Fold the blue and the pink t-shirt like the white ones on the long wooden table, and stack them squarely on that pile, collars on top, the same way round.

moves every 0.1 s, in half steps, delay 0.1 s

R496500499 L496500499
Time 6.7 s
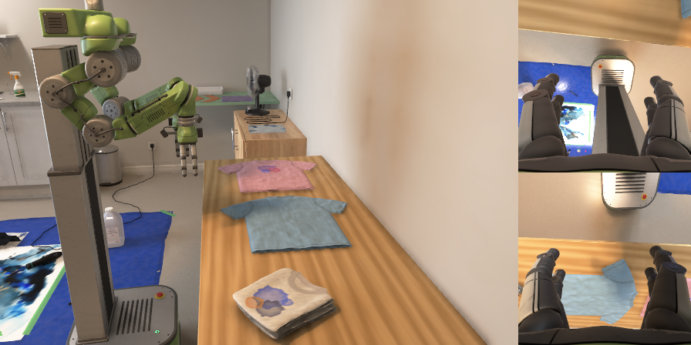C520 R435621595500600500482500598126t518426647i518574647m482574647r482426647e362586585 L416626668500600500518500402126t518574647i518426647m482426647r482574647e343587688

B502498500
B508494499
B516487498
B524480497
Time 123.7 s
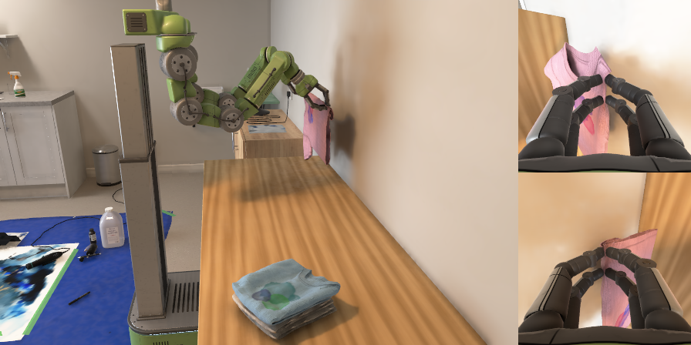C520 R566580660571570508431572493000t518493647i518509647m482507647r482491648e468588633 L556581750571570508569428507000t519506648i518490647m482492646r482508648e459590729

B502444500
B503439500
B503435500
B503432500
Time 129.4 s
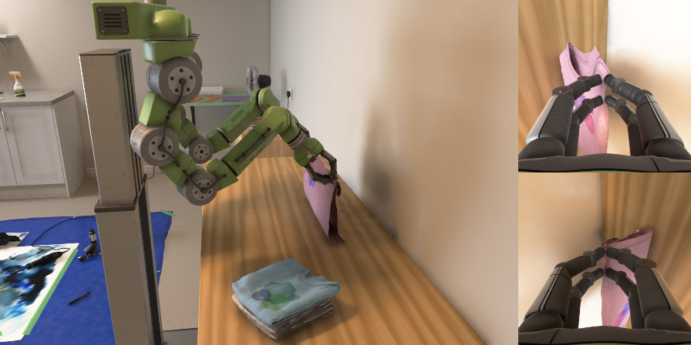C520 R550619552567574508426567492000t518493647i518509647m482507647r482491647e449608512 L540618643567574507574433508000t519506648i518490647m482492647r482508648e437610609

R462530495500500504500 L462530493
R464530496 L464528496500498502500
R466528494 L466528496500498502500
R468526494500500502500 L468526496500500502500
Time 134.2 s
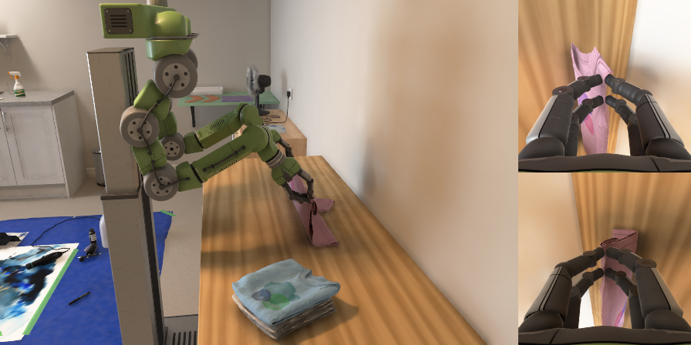C520 R535632551564577507424564491000t518493647i518509647m482507647r482491647e425609527 L525632641564577507576436508000t519506648i518490647m482492647r482508648e414611627

hold
hold
R490506499 L490506499
R482514499500500502500 L480514499500500502500
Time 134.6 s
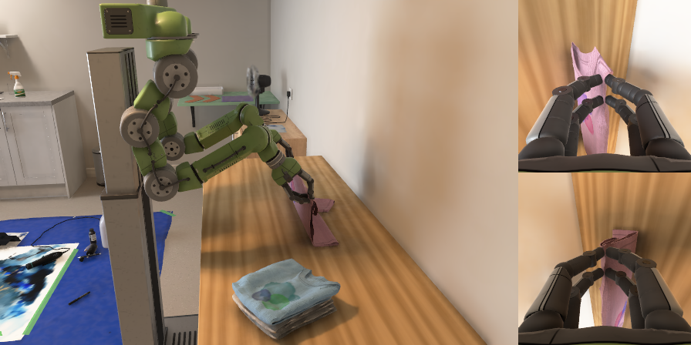C520 R535632551564577507424564492000t518493647i518509647m482507647r482491647e425609527 L525632641564577507576436508000t519506648i518490647m482492647r482508648e413611627

R474520498 L474520498
R472522496500500502500 L474520498
R470526496 L472524498500500502500
R470526498500500502500 L470526498
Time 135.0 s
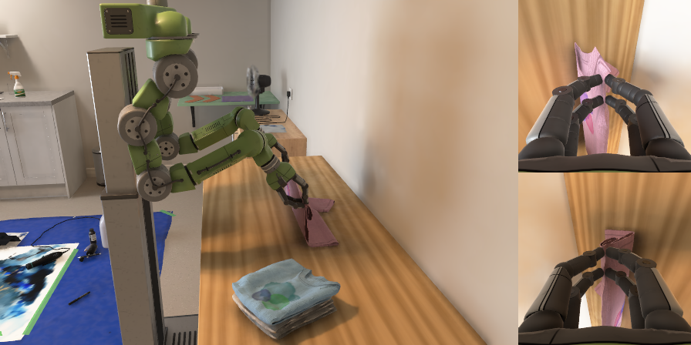C520 R529637550563578507423563492000t518493647i518509647m482507647r482491647e419609525 L519637640563578507577437508000t519506648i518490647m482492647r482508648e407611626

R468528498 L468528498500500502500
R468528496500500504500 L466530498500500504500
R466530496 L466530498
R466532496500500504500 L466532498500500504500
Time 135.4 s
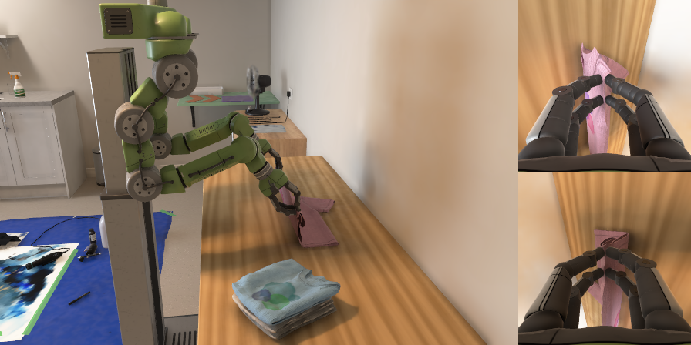C520 R523643550561579507421561491000t518493647i518509647m482507647r482491647e413607522 L513643640561579507578439508000t519506648i518490647m482492647r482508648e400609625

R464534496 L464532496
R464534496500500502500 L464532496498498502500
R462534497500500504500 L462534495500498502500
R464532498 L464534498500500504500
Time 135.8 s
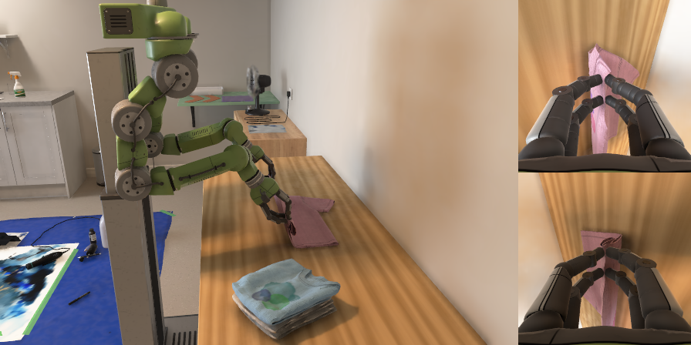C520 R515650549559580507420559491000t518493647i518509647m482507647r482491647e406605519 L505650639559580507580440509000t519506648i518490647m482492647r482508648e392607624

R464532496500500504500 L464534498
R464534496500500504500 L464534498500500504500
R464534496500500504500 L464532496500500504500
R466532496500500504500 L466532496500500504500
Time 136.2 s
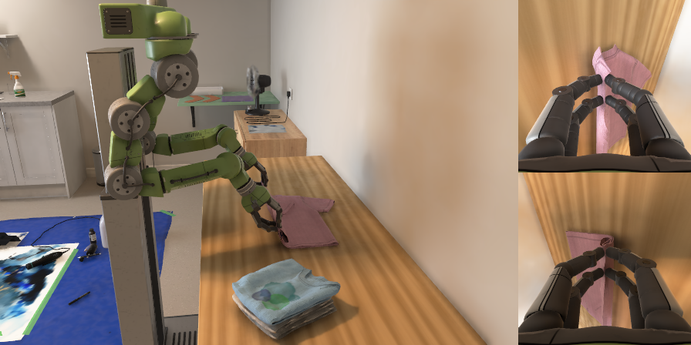C520 R508657548557582507419557491000t518493647i518509647m482507647r482491647e401603515 L498657638557582507581442509000t519506648i518490647m482492647r482508648e386604622

R466532496500500504500 L466532496500500504500
R468530498500500504500 L468532496500500504500
R470530496500500504500 L472530498500500504500
R474528496 L472530498500500504500
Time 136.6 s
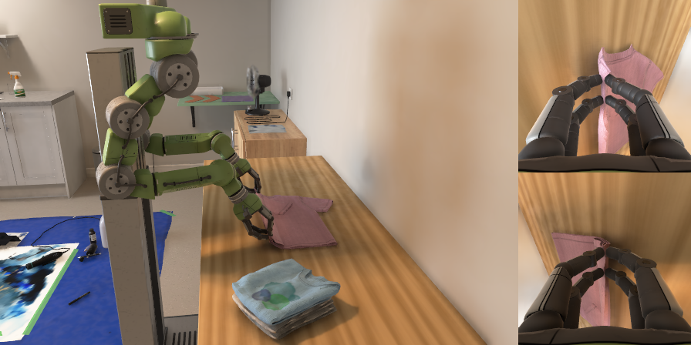C520 R500664547554584506417555491000t518493647i518509647m482507647r482491647e398601511 L490664638555583507583445509000t519506648i518490647m482492647r482508648e381602622

R476528498500500504500 L474530496500500504500
R478528498 L478528496
R480526499 L480524497500500502500
R482522497500500502500 L484520497
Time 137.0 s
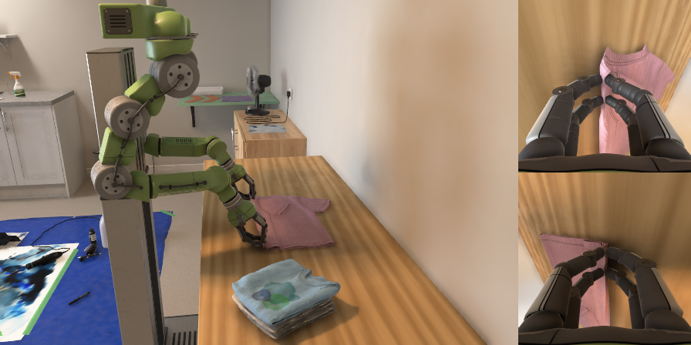C520 R496669547553584506416554491000t518493647i518509647m482507647r482491647e396600508 L486669637553584506584446509000t519506648i518490647m482492647r482508648e379600621

R490512499 L490512497500500502500
R496504500 Le494514504
hold
Re500500498 L502500502e496520500
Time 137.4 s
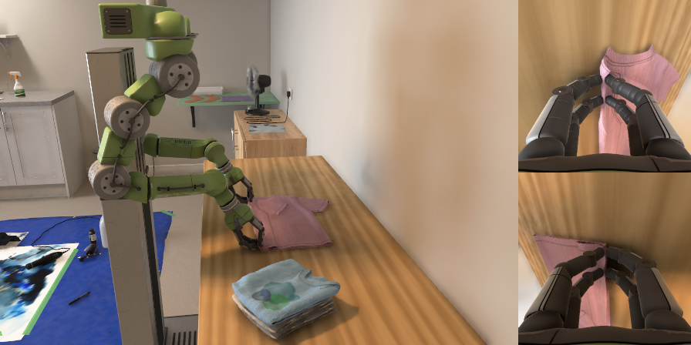C520 R495671547553585506416553491000t518493647i518509647m482507647r482491647e396599507 L485671636553585506584447509000t519506648i518490647m482492647r482508648e378600622

hold
hold
hold
hold
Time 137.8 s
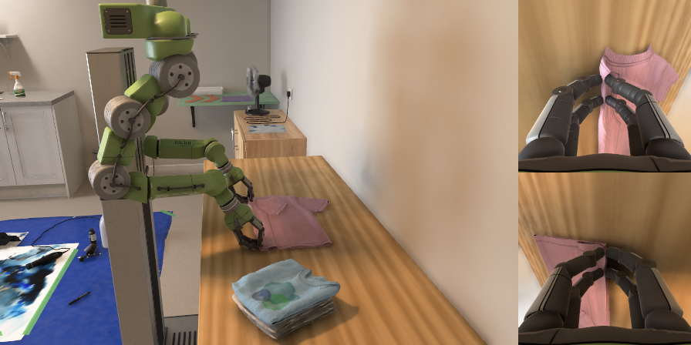C520 R495671547553585506416553491000t518493647i518509647m482507647r482491647e396599507 L485671637553585507584447509000t519506648i518490647m482492647r482508648e377602621

hold
hold
R502502500
R504502502
hold
